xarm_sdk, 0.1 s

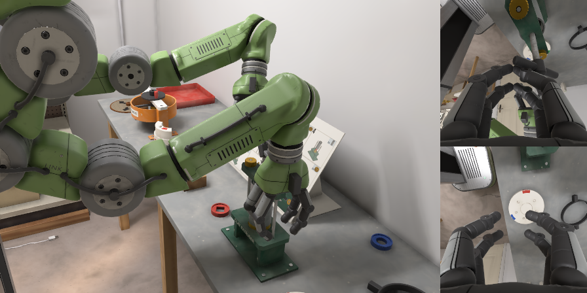R 422 -267 261, 0 0 -100, 99 -12 0, 38, tips 18 -27 146, 18 27 146, -18 27 146, -18 -27 146. L 485 -50 330, -31 -46 -83, 82 -57 0, 0, tips 18 5 147, 18 -8 147, -18 -7 148, -18 7 148. Base. Camera 24 -776 756, 42 78 -46, 89 -46 2
right.set_servo_cartesian([421.6, -266.9, 260.5, -179.9, 0.0, 83.3])
right.set_gripper_position(259)
right.move_thumb(18.2, -27.3, 146.3)
right.move_index(18.4, 27.1, 146.4)
right.move_middle(-18.4, 26.6, 146.5)
right.move_ring(-18.4, -26.6, 146.5)
left.set_servo_cartesian([485.4, -49.8, 330.2, 179.7, 33.5, 55.3])
left.set_gripper_position(0)
left.move_thumb(17.8, 5.2, 147.0)
left.move_index(18.4, -8.3, 147.1)
left.move_middle(-18.4, -6.8, 147.6)
left.move_ring(-18.4, 6.7, 147.7)
base.move(0.0, 0.0, 0.0)

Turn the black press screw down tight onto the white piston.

right.set_servo_cartesian([422.1, -265.6, 260.7, -179.9, 0.1, 83.3])
right.move_thumb(18.1, -27.7, 146.2)
right.move_index(18.4, 27.8, 146.4)
right.move_middle(-18.4, 26.9, 146.3)
right.move_ring(-18.4, -26.6, 146.3)
left.set_servo_cartesian([519.8, -32.8, 328.3, 180.0, 33.3, 55.2])
left.move_thumb(18.4, -10.8, 138.5)
left.move_index(18.4, 13.1, 135.2)
left.move_middle(-18.4, 17.2, 134.1)
left.move_ring(-18.4, -17.3, 134.2)
base.move(0.0, 0.2, 0.0)
